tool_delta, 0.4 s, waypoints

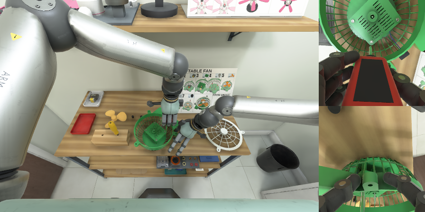R 89 609 306, -46 88 13, -26 0 -96, 30, tips 0 -24 145, 23 103 129, 0 23 146, -23 103 129. L 42 503 341, -2 100 2, 0 -2 100, 36, tips 0 25 144, 23 -25 147, 0 -28 146, -23 -24 146. Base. Head 0 50. Camera 700, 0 77 64, 100 0 0

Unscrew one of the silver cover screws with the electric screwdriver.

R498500501500500499487t500506500i500500500m500492500r500500499 L500500499501500500485t500457474i500530488m500512498r500528488 B500501500 E502499
